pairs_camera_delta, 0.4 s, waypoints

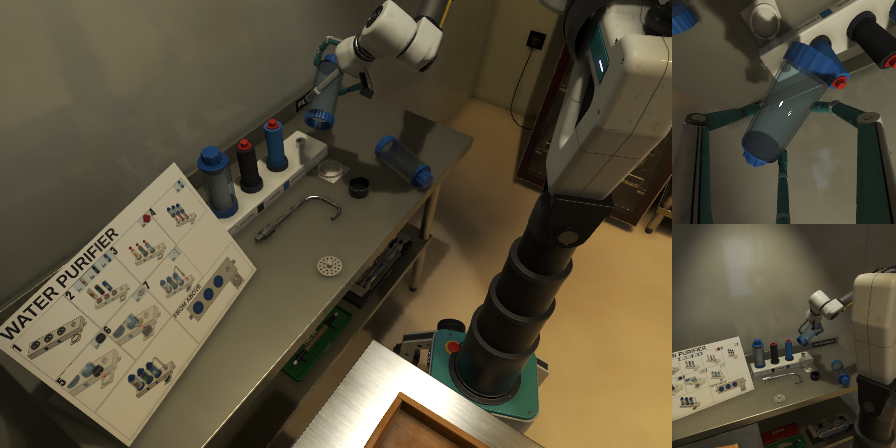R -33 -334 1158, -45 10 89, -87 -28 -41, 88, tips 0 -49 200, 46 24 199, -45 24 199. Base. Camera 884, 0 -67 -74

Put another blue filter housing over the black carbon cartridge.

position x=-49 y=+23 z=-75 rotation rx=+19.1 ry=-13.2 rz=-14.3 grip=-14 thumb thumb_x=+0 thumb_y=+20 thumb_z=-2 index index_x=-8 index_y=-14 index_z=-2 middle middle_x=+8 middle_y=-15 middle_z=-2 | base forward=+0 left=+1 turn_left=+0.0
